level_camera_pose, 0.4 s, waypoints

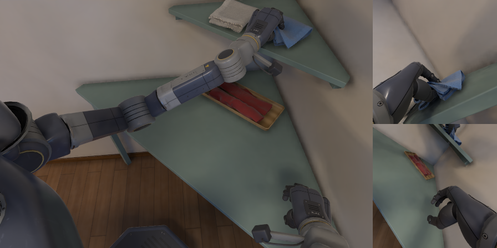R 223 584 164, 5 99 16, 28 -17 94, 32, tips 15 23 125, 23 70 125, 6 70 125, -10 40 66, -21 39 59. L 256 395 642, 55 49 67, -31 87 -38, 4, tips 13 -29 126, 26 -47 125, 9 -50 126, -10 -43 56, -22 -42 51. Base. Camera 776, -4 81 59, 100 5 0
R556646291505599516528483594032t500500500i500500500m500500500r500500500l500500500 L564599410555549567469587462004t500500500i500500500m500500500r500500500l500500500 B500500500

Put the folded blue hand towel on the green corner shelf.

Rr500500499 L564599411555550567468587462000t504471490i495509496m497512493r499500500
